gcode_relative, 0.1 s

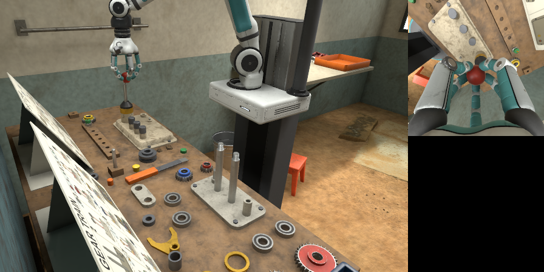R 482 -233 246, 0 1 -100, 4 -100 -1, 30, tips 0 -23 146, 22 -7 146, 14 19 146, -14 19 146, -22 -7 146. Base. Camera 892 885 572, -52 -73 -45, -82 57 4

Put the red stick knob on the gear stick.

G91 G1 X-2.6 Y-12.7 Z-3.6 A0.0 B0.0 C0.0 S15.7
